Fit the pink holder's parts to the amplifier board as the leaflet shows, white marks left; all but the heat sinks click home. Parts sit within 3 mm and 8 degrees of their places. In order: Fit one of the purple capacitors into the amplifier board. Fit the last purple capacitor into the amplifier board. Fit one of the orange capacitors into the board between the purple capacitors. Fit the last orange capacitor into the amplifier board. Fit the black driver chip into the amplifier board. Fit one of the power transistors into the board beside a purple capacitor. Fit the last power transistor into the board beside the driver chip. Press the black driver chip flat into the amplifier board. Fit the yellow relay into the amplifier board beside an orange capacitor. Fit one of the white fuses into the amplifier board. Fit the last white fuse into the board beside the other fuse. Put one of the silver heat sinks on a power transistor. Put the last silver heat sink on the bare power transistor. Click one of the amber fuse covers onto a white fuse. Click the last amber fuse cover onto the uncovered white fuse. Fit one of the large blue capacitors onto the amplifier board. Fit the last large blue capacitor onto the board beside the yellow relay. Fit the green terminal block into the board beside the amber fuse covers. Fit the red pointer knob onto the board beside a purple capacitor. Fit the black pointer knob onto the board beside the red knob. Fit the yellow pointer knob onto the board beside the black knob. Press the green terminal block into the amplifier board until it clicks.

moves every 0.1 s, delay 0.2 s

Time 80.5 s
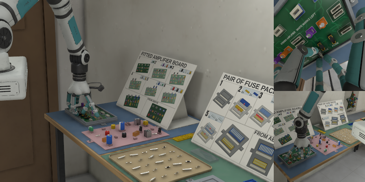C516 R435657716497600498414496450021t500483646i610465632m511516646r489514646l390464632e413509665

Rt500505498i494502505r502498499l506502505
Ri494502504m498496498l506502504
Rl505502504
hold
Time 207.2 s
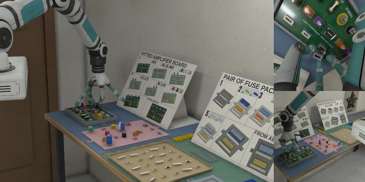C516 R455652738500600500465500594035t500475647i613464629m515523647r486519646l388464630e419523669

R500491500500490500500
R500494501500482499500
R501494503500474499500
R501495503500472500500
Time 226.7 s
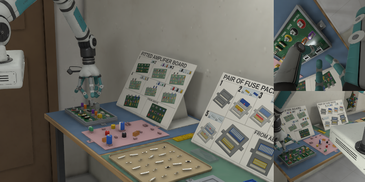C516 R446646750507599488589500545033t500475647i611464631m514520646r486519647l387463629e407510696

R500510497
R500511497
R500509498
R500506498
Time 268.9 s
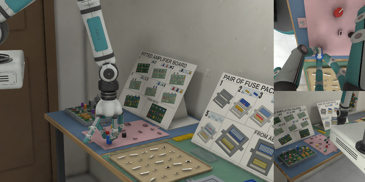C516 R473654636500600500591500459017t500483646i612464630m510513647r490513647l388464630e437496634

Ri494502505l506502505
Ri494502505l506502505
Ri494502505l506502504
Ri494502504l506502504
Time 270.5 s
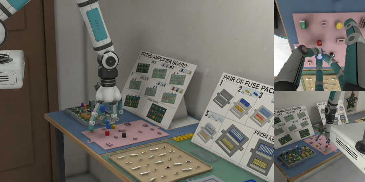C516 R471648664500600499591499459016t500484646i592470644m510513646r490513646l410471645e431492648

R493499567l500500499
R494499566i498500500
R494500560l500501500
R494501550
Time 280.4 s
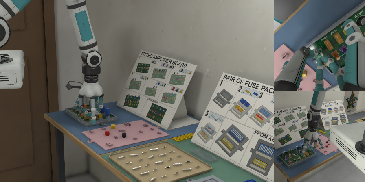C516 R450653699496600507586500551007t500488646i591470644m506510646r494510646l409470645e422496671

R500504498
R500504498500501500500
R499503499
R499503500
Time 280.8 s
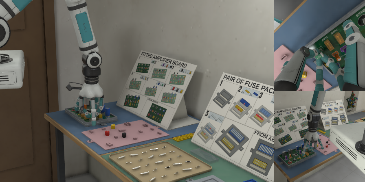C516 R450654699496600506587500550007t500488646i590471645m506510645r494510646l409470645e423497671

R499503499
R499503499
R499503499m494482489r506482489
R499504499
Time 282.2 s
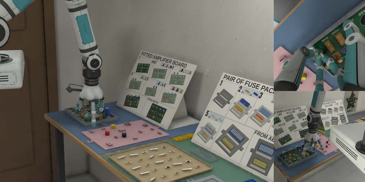C516 R450656699496600506587500549008t500487646i590471645m506510645r494510646l409470645e424499672

Rt500500499m500501500r500501500
Rm500501499r500501499
Rt500497500m502502499r498502499
R499499499t500497500
hold
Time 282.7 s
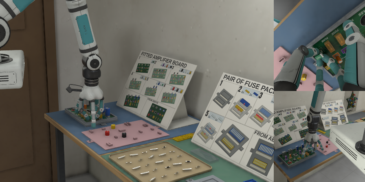C516 R450656699496600506587501549013t500485646i590471645m507512646r492512646l409470645e424499672

hold
R500495499t500498501i511496494m502502501r498502501l490497494
R500490498500499500500t500497501i513496492m503503501r497503501l487496492
R502485494500494499500i513496492l487496492
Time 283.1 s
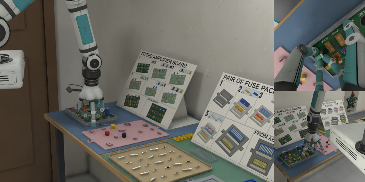C516 R450656699496600506587501549017t500482646i590471645m509513645r491513645l409470645e424499672

R506484488500487499500i512496491m502502501l489497492
R513489477499474499500i509497493l492497493
R520496467498462499500i508497494l494498495
R524500461499454498500i505498496l495499496
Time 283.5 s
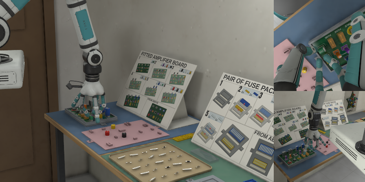C516 R452651696496600506579500562024t500480647i606466635m511516646r488516646l393465635e422495669

R525501458499450497500l497499497
R524502458499451497500i501500499
R523503459499453497500l498499498
R521503464500458497500
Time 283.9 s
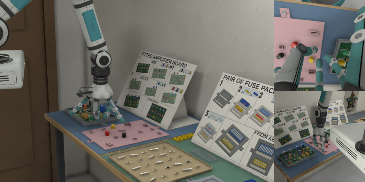C516 R462651679497600501521499598025t500480647i612463630m512516647r488516646l389464631e428494660

R517503469500464498500
R511501479500475498500l499500499
R506500490500488499500
R502499496500496499500
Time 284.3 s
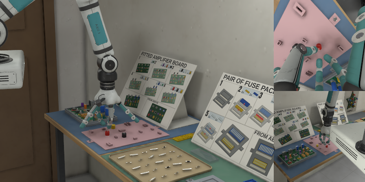C516 R470652664499600500463499593025t500480647i613464629m512516647r488516646l387463629e433496651

hold
hold
hold
R496504500499500500500
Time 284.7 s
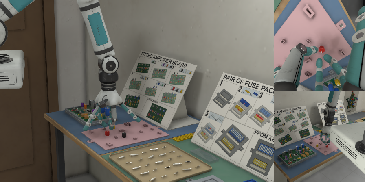C516 R471652663500600501457500590025t500480647i613464629m512516647r488516646l387463629e434496650

R494508500
R494511500
R496513499500499500500
R498511499
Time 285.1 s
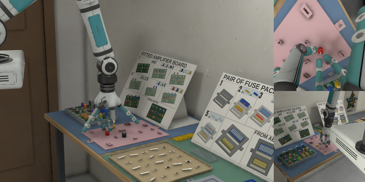C516 R470655663500600500457500590025t500480647i613464629m512516647r488516646l387463629e434497651

R499507499
R499503499
hold
hold
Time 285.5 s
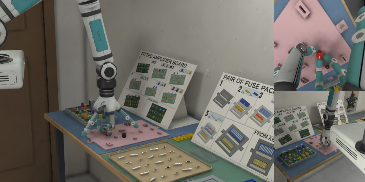C516 R469659663500600499456501590025t500480647i613464629m512516647r488516646l387463629e437500652

Rt500504500m498497500r502498500
Rt500505500m497496500r503496500
R500500499t500505500m497496500
Rt500506500m497495500r503496500
Rt500504500m497495500r503496500
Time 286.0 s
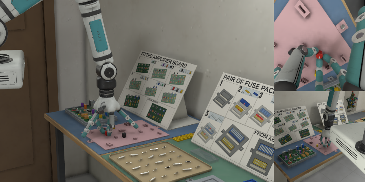C516 R469659663500600499456501590018t500483647i613464629m510514647r490514647l387463629e437501652

R499499499t500503498m499498498r501498499l501500501
Rt500505496i495501504m497496496r502497497l504501504
Ri494502505l506502505
Ri494502505m498497498l506502505
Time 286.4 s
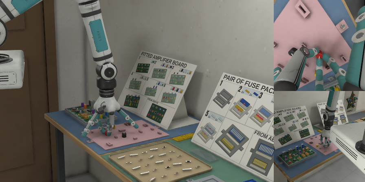C516 R469659663500600499456501590015t500485647i612464629m509512647r491513647l387463629e437501652

Rt500504498i494502505l505502504
Ri494502504l506502505
Ri494502504l506502504
Ri494502504
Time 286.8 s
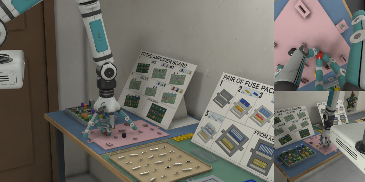C516 R469659663500600499456501590014t500485647i605466636m509512646r491513646l394466635e437501652

hold
Rl503501502
hold
hold
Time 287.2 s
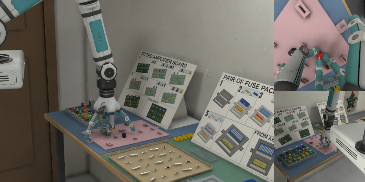C516 R469659663500600499456501590014t500485647i598468640m509512646r491513646l401468640e437501652

R497496503500499500500t500510495i501500500m495493496r505493496l500500499
R493491509500497500500t500517490i500500501m491488492r509488492l501500500
R485481522500493500500t500522485i496501502m488484488r512484488l503501502
R477472536500489500500i496501502l504501503
R471471549501485500500m489484488l505502503
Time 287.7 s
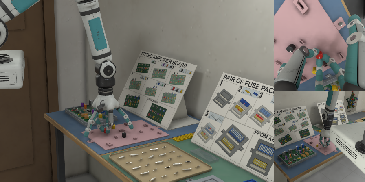C516 R467657666500600499453501588012t500487646i599468640m508512646r491512646l403468640e436499653

R466476555501483500500i496501502m489483488r511484488l505502503
R464486558500482500500i495502503
R464494558500482501500l503501501
R465499558501482501500
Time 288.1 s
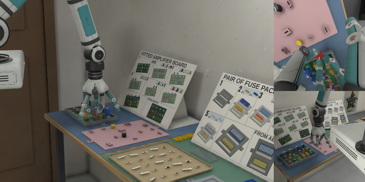C516 R455646688501600499434501575012t500487646i594469643m508512646r492512646l408470644e422491663

R464500558501482501500
R464500559501482501500
R465501558501482500500
R468505551501484500500
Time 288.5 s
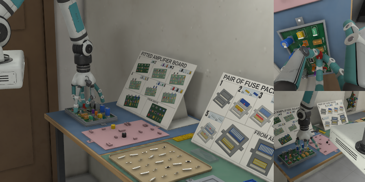C516 R440646714500600499416501555012t500487646i590471645m508512646r492512646l410471645e411492676

R473509542501487501500
R483511527501491501500
R492511513
R497508505501498500500
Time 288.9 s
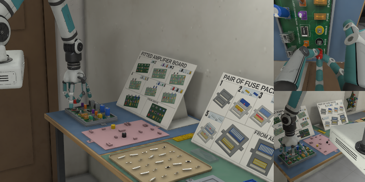C516 R428648735500600499406501535012t500487646i590471645m508512646r492512646l410471645e403497688

R499504500
R500501499501500500500
hold
hold
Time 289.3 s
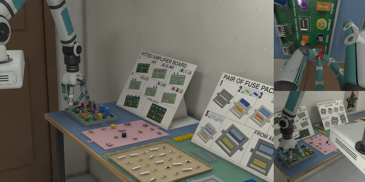C516 R427652738500600500405500532012t500487646i590471645m508512646r492512646l410471645e403501691

hold
R499500499
R499503499500498500500
R499505499
R499506499
R499506499
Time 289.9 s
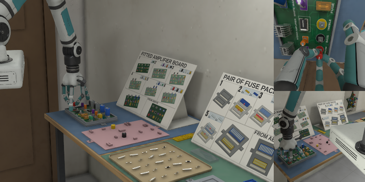C516 R426652738500600500405500532012t500487646i590471645m508512646r492512646l410471645e403501692

R500506499
R500506499
R499506498
R499506498
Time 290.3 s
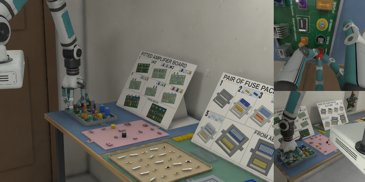C516 R426655738500600500405500531012t500487645i590471645m508512646r492512646l410471645e403503693

R499507498
hold
R500506499
hold
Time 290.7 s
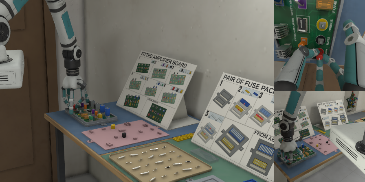C516 R426656738500600500405500531011t500487645i590471645m508511646r492512645l410471645e404504693

hold
R500501499t500516490m491487491r508487492
R500502498t500506497m497496498r503496498
Rt500500499m499500500r500500499
R499502498t500499500m500501500r499500500
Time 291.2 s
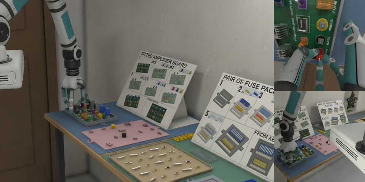C516 R426656738500600500405500531012t500487645i590471645m508511646r493512645l410471645e404504693

R499501498r499500500
Rt500499500m500500499r499500500
Rt500499500m501501500r499501500
Rt500499499m501501499r499501499
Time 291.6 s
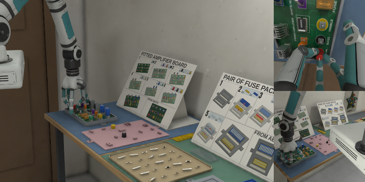C516 R426656738500600500405500531015t500485646i590471645m509513646r492514646l410471645e404504693

Rt500499499
Rr500501500
R500498499
R500494499
R499489499t500499501i511496494m501501501r499500501l489496494
R499484498t500498501i513496492l488496493
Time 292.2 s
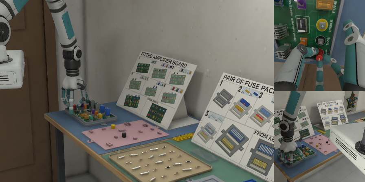C516 R426656738500600500405500531019t500483645i590471645m510514645r491516645l410471645e404504693

R501481497500503500500t500497501i511496493m502502501r498501501l487496492
R507486490500513500500t500497501i508497494l489497493
R513494481500524500500i509497493l491497494
R520498472500536500500i507498494l493497494
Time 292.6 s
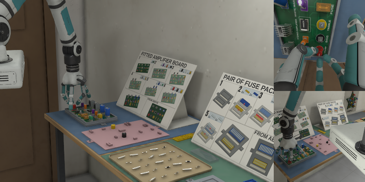C516 R427650737500600500406500533021t500482646i601467639m510515646r490516646l399467638e403500690

R526499465500545500500i506498495r499500500l496498496
R529499462500550500500i503499497l497499497
R528499461500551500500i504499496
R528499461500552500500
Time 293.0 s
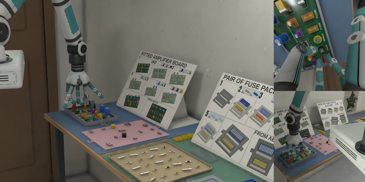C516 R435649726500600500433500575024t500480646i609465633m512516646r488517646l391464632e408497685

R528499461500552500500l496499496
R528500460499551500500i502499498
R529501461499551500500
R529502461499552499500
